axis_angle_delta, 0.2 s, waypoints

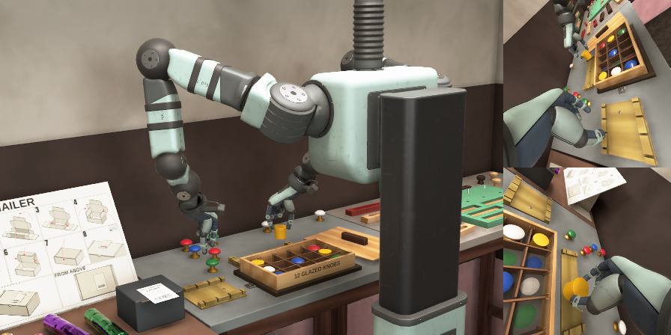R 418 -26 880, 0 0 -100, 68 73 0, 19, tips 13 17 104, 13 60 105, 6 37 57, -8 35 50. L 323 262 911, 0 1 -100, -61 79 1, 23, tips 12 -15 104, 12 -64 105, 5 -36 62, -8 -34 55. Base. Camera -992 1035 1451, 80 -55 -22, -57 -82 -3

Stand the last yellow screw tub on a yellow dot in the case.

right position: -5.8 0.4 0.0; rotation: 0.07 0.10 0.99 3.2; gripper: 0.4; thumb: 0.1 0.5 -0.1; index: 0.1 -0.5 -0.1; middle: 0.0 0.0 0.1; ring: 0.0 0.0 0.0
left position: 0.0 0.0 0.0; gripper: 2.3; thumb: 0.0 0.0 0.0; index: 0.0 0.0 0.0; middle: 0.0 0.0 0.0; ring: 0.0 0.0 0.0
base: 0.0 0.0 0.0
